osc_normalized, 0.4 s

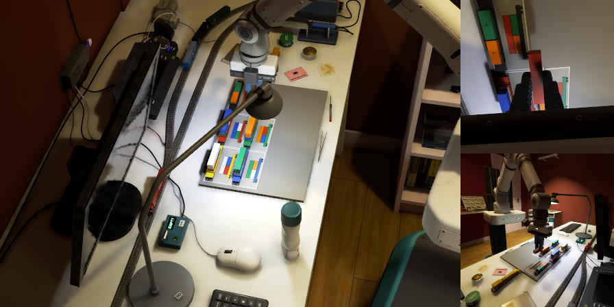R 661 -53 75, -1 0 -100, -98 -21 1, 14. Base. Camera 68 1209 1421, 31 -59 -75, -90 -43 -4

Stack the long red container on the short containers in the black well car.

[0.348, -0.173, -0.084, 0.006, 0.004, 0.000, 0.80, 0.000, 0.000, 0.000]
